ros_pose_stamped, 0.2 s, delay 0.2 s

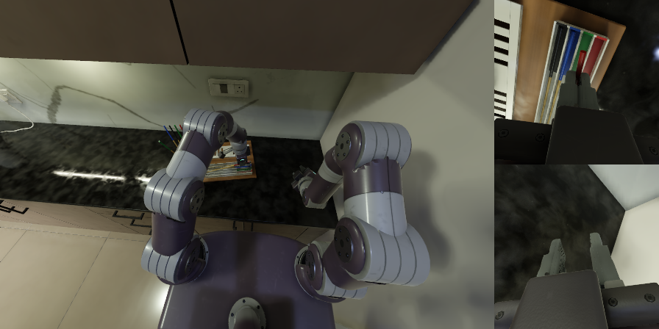R 440 -192 324, 82 -1 -58, 47 -58 67, 34. L 521 77 254, 12 -4 -99, -95 -30 -10, 5. Base. Head 5 54. Camera 16 6 944, 58 5 -81, 9 -100 0
right_pose: {position: {x: 0.4400, y: -0.1920, z: 0.3241}, orientation: {x: 0.789, y: 0.407, z: 0.408, w: 0.215}}
right_gripper: {position: 0.0337}
left_pose: {position: {x: 0.5211, y: 0.0773, z: 0.2537}, orientation: {x: -0.802, y: 0.593, z: -0.061, w: 0.018}}
left_gripper: {position: 0.0047}
base: {forward: 0.0000, left: 0.0000, turn_left: 0.000}
head: {pan: 0.088, tilt: 0.944}

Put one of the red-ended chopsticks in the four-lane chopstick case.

right_pose: {position: {x: 0.4397, y: -0.1920, z: 0.3241}, orientation: {x: 0.789, y: 0.407, z: 0.408, w: 0.215}}
left_pose: {position: {x: 0.5035, y: 0.0709, z: 0.2387}, orientation: {x: -0.771, y: 0.636, z: -0.016, w: -0.005}}
left_gripper: {position: 0.0000}
base: {forward: -0.0001, left: 0.0000, turn_left: 0.000}
